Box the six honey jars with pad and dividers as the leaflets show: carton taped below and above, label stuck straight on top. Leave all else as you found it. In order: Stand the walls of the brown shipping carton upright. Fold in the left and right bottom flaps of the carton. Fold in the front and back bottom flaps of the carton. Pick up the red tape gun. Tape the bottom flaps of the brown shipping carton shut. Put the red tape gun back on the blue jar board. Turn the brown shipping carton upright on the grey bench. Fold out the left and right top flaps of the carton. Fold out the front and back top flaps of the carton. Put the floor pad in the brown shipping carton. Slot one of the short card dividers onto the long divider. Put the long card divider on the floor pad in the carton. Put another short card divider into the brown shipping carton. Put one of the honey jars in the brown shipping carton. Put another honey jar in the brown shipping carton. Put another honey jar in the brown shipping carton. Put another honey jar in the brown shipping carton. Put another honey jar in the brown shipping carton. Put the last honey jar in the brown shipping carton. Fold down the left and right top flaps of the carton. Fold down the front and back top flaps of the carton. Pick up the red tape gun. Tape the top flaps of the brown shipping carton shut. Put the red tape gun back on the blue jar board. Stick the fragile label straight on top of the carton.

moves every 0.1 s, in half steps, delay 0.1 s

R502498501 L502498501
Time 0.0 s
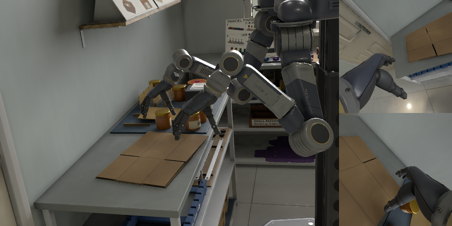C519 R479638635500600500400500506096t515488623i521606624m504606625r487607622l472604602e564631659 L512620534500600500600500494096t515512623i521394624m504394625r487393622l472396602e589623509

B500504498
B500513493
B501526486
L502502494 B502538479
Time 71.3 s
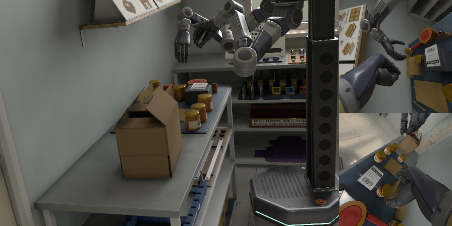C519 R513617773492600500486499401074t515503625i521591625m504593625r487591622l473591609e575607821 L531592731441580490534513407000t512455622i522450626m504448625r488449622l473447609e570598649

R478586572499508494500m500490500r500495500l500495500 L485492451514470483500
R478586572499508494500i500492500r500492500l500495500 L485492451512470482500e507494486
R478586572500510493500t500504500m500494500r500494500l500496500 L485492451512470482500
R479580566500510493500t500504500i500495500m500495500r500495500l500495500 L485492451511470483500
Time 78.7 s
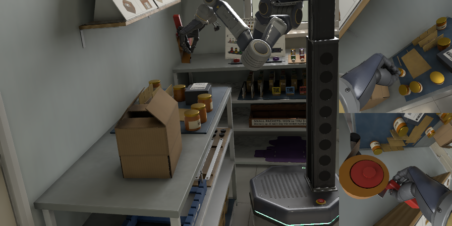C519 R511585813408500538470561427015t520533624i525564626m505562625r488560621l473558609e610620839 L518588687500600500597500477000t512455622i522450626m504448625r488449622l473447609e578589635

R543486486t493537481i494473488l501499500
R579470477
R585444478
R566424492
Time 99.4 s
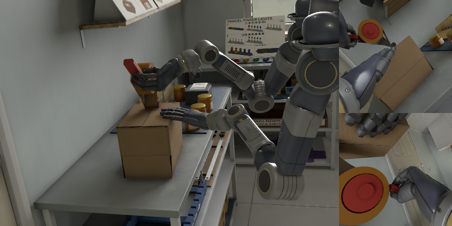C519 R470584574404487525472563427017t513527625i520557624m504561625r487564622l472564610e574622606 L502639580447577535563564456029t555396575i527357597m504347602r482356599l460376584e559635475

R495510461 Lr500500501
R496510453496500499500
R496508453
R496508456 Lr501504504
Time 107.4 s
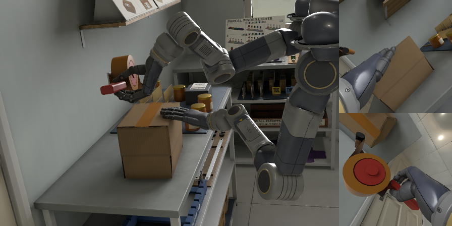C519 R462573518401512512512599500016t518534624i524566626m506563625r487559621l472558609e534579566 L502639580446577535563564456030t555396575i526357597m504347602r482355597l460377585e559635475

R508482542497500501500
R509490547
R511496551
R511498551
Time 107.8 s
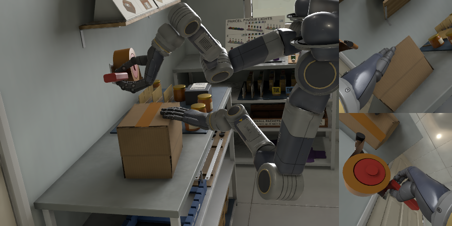C519 R463569527401512511512599497016t518534624i523566626m506563625r487559621l472558609e534580572 L502639581446577535563564456030t555396575i526356596m504347602r482355597l460377585e559635475

R511498551
R511498551i496474490m500491497r502491496
R510498553
R508498552t492535482i499473489 Ll503510510
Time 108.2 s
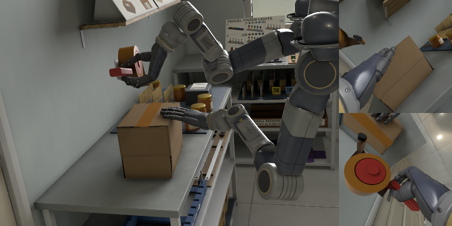C519 R465569538401512511512599497016t517534624i519566626m505563626r488557621l472558609e535583581 L502639581446577535563564456030t555396575i526356596m504347602r482355597l460377585e559635475

R509498550i503470488m500490496r501495498
R511498548
R510502546i499473489
R508508542504502498500i504471488
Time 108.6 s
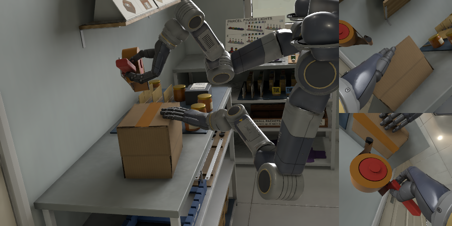C519 R467570549401512511512599497015t517534624i515567626m504563625r488556620l472558609e538586589 L502639581446577535563564456030t555396575i526356596m504347602r482355597l460377585e559635475

R507510536 Li500501501
R507512532504500501500i499473489 Li500500501
R509514530504500501500 Li500501501
R507514529 Li500500501
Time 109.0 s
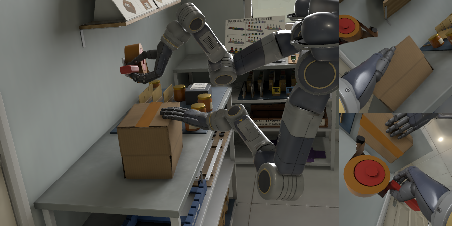C519 R468572557401512512512599498016t515533624i526565626m505563626r488559621l472558609e541589595 L502639581446577535563564456030t555396575i526356596m504347602r482355597l460377585e559635475

R507516529504500498500i493478491m500491496r501491496l498501500
R506514531i492481492m500493497l498499500
R507514529504500501500 Li501500500
R505508518i496477491r500493497l502500500
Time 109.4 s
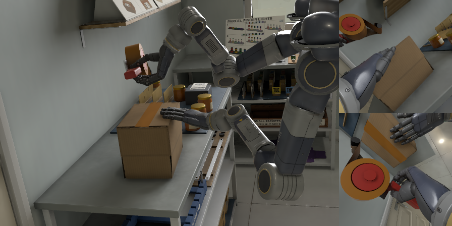C519 R470576564402513512513599500017t513532624i524564626m505562625r489559620l470558609e544593600 L502639581446577535563564456030t555396575i526355596m504347602r482355597l460377585e559635475

Ri497475490m500492497r500494497l502501500
Li500501500
Rt498536482l501500500
Li500501501l502511510
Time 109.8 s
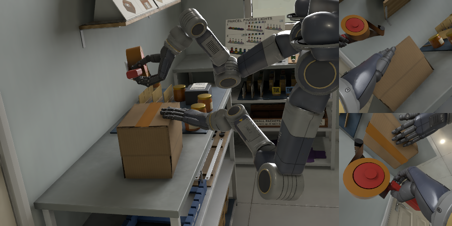C519 R470577565401512512512599500017t513532624i523565626m505562625r488559620l472559609e545594601 L502639581446577535563564456030t555396575i527356596m504347602r482355597l460377585e559635475

Li500502501l502510510
R502500501 Li500501499
R502516501502506504500t499536482i497474489r501495498l500499500 Li500501500
R503536502500510507500 Li500500498
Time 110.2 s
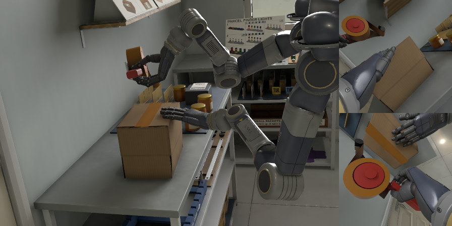C519 R470577565402512513512599500017t513532624i522565626m505562625r488559620l473559609e545594601 L502639581446576535563564456030t555396575i527356597m504347602r482355597l460378586e559635475

R503544502500512510500 Li500501499
R502544504499514512500t500536483i502472489m500490496r500497499 Li501499497l503509508
R502544504500514510500 Li501499497
R502544504500514510500t499535483i504471488l500501500 Li501498495
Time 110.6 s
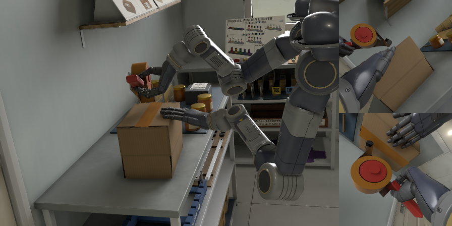C519 R470587566403505522505600498017t514533624i515567626m504563625r488557619l473558609e549602601 L502639581446577535563564456030t555396575i527356597m504347602r482355597l460378586e559635475

R502532501500512507500 Li501498495
R503516499501508506500 Li501497493l502509509
R502494494i492476490r501494497l497500500
R500478493t501539482i490482493m500492497r501492497l498497499 Li500499498l502509509
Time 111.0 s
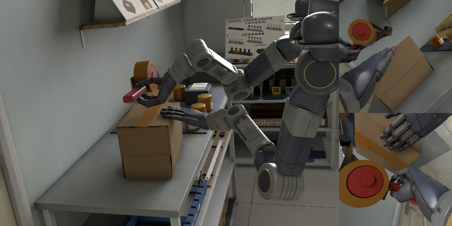C519 R470593566405500530499600497016t513530624i530561624m505561625r488561621l473560609e553607600 L502639581446577535563564456031t555396575i528354593m504347602r482355597l460377585e559635475

R500470493i491480492r500493497l499498499 Li499502503
R500470493i495476490r500495498l502501500 Li499504507
R500480493t499536482i498472488 Li499503505
Ri499469488m501491496l501500500 Ll502510510
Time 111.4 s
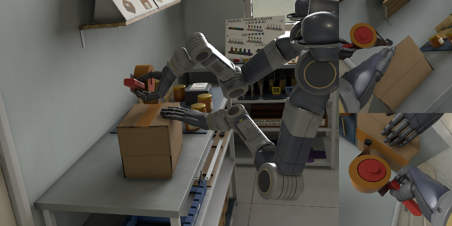C519 R470587565405500530499600497016t517534624i522568626m504562626r488557619l472559609e550604599 L502639581446577535563564456030t555396575i527355595m504347602r482355597l460377584e559635475

hold
R502498501
Rt497534483i504469487r500499500l500499500
hold
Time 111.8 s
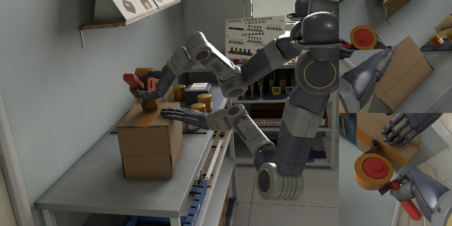C519 R470587564405500530499600497016t517534624i515568626m504563626r488556618l473558609e549603599 L502639581446577535563564456030t555396575i527356596m504347602r482355597l460377585e559635475

Ll503510511
Li500501500
R501498498
R498502482506500499500t495533483i502468487 Ll503512511
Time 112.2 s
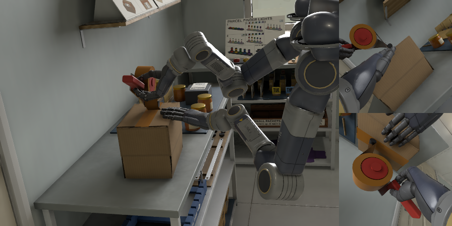C519 R470587564405500530499600497017t517534624i518568626m505563626r488557619l473558609e549603599 L502639581446577535563564456029t555396575i527357597m504347602r482355597l460377585e559635475

R494506462509500497500 Ll503512511
R493508449512500496500
R493508449512500496500 Ll503509509
R494506452511500498500
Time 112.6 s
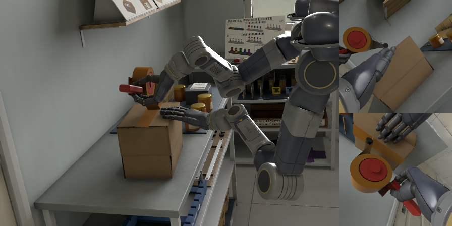C519 R468589556405500530501600503017t515534624i520568626m505563626r488557619l473558609e546601594 L502639580446577535563564456029t555396575i527357596m504347602r482355597l461378586e559635475

R494508452509500497500
R494508452511500495500 Ll502509508
R494506452512498496500
R494508452512498496500
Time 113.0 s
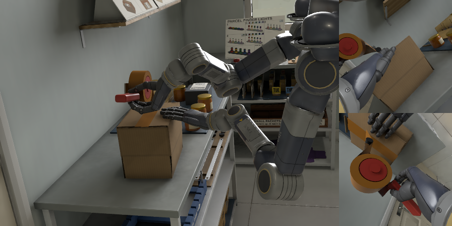C519 R466591545405500530504599510017t515534624i520568626m505563626r488558619l473558609e542598585 L502639580446577535563564456030t555396575i527357596m504347602r482355597l461377585e559635475

R494508452512500496500 Li500501501
R494506452512500496500 Ll502510510
R495506451511498495500i500469487m500489495r500499500 Li500501502
R495508451511498495500
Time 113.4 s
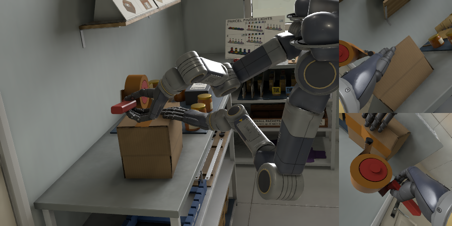C519 R464593534405500530506598519017t515534624i520568626m505563626r488558619l473558609e539594576 L502639581446577535563564456030t555396575i527357596m504347602r482355597l461377584e559635475

R494508452512500496500 Ll501510510
R493506454511500498500t498534484i497471488r500496499 Li500500501
R494508452511498498500t501534484i497473489m499489495l497501500
R494508452512498496500 Li501500500l502511510
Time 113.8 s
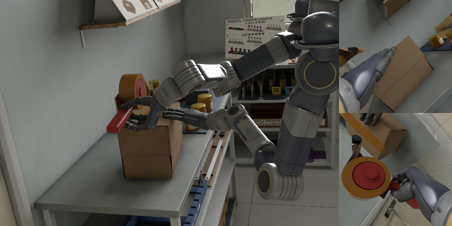C519 R463595523404501530509596526016t514532624i529563625m506562625r488561621l473559609e538590565 L502639581446577535563564456030t555396575i527356596m504347602r482355597l460377585e559635475

R494508452511500495500t502538482i491481492m499492497r501493497l499498500 L502516501i500503503
R494506452511500495500i492480491l501498500 Li500504504
R494508455512498496500i494477490m500491496l501499500 Li500504504l502510510
R494514462512498496500t501536483i498473488r500496499l501501500 Li500500499l502509509
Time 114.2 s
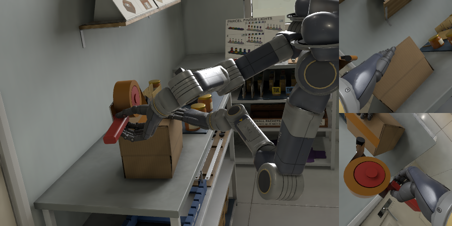C519 R461598512404501529512594533017t515533624i521566626m504562625r488558620l471558609e539585552 L502639581446576536563564456029t555396575i527357598m504347602r482355597l460379586e559635475

R498520472512500496500i500470488r500499500l501501500
R500528483514500497500i504469487 Li500499498
R500534493516498499500 Ll501508508
R501540498517498497500t498534484m501490496r500499500l500499500 Li500500498
